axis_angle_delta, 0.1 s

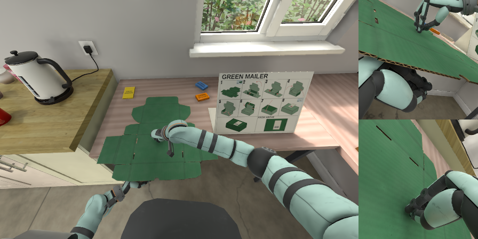R 436 136 834, 20 5 -98, 31 95 11, 0, tips 10 37 101, 19 36 104, 3 42 106. L 264 156 780, 10 -97 -24, -99 -10 0, 0, tips 12 -38 99, 21 -41 105, 4 -39 104. Base. Head 4 46. Camera 113 7 1406, 63 5 -78, 7 -100 -1

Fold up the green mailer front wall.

right position: -0.1 -0.2 -0.7; rotation: -0.90 -0.06 -0.43 0.4; thumb: -0.1 -0.1 0.0; index: 0.3 0.6 0.2; middle: 0.0 0.0 0.0
left position: -0.2 -0.1 0.5; rotation: 0.99 0.16 0.01 0.5; thumb: -0.3 0.3 0.1; index: 0.1 -0.3 0.1; middle: 0.0 -0.1 0.1
